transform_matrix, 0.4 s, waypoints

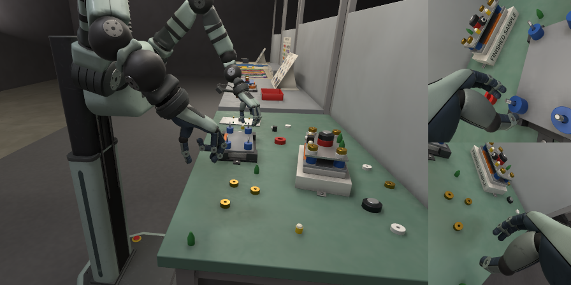R 373 -389 1016, 0 0 -100, 94 34 0, 38, tips 12 14 104, 20 64 105, 5 65 105, -8 34 55. L 473 135 936, 0 -1 -100, -82 58 -1, 38, tips 13 -14 105, 20 -65 106, 5 -65 105, -8 -33 55. Base. Camera 459 -885 1248, -11 92 -37, 99 12 1
right matrix: -0.342 0.940 0.004 0.373 0.940 0.342 -0.003 -0.389 -0.004 0.003 -1.000 1.016; gripper: 0.038; thumb: 0.012 0.014 0.104; index: 0.020 0.064 0.105; middle: 0.005 0.065 0.105; ring: -0.008 0.034 0.055
left matrix: -0.575 -0.818 -0.002 0.473 -0.818 0.575 -0.014 0.135 0.012 -0.006 -1.000 0.936; gripper: 0.038; thumb: 0.013 -0.014 0.105; index: 0.020 -0.065 0.106; middle: 0.005 -0.065 0.105; ring: -0.008 -0.033 0.055
base: 0.000 0.000 0.000

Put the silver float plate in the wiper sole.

right matrix: -0.342 0.940 0.005 0.373 0.940 0.342 -0.004 -0.389 -0.005 0.003 -1.000 1.017
left matrix: -0.762 -0.648 0.004 0.464 -0.648 0.762 -0.011 0.207 0.004 -0.011 -1.000 0.953; gripper: 0.033; thumb: 0.013 -0.016 0.104; index: 0.021 -0.062 0.105; middle: 0.005 -0.064 0.105
